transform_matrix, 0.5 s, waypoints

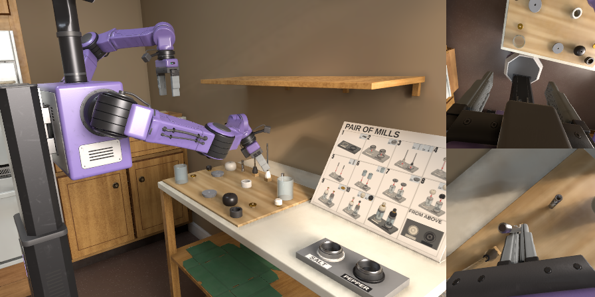R 684 -122 68, 43 -27 -86, -53 -85 0, 5. L 401 100 381, 0 0 -100, 0 -100 0, 94. Base. Camera -198 -1058 475, 57 79 -24, 80 -60 -5
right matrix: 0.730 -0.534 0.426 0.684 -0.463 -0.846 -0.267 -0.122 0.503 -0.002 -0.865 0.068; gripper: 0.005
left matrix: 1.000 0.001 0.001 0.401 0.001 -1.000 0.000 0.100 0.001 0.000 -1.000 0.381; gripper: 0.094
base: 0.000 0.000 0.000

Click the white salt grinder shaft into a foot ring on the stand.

right matrix: 0.737 -0.526 0.424 0.682 -0.458 -0.850 -0.259 -0.127 0.497 -0.003 -0.868 0.095; gripper: 0.000
left matrix: 1.000 0.002 0.001 0.401 0.002 -1.000 0.000 0.100 0.001 0.000 -1.000 0.381
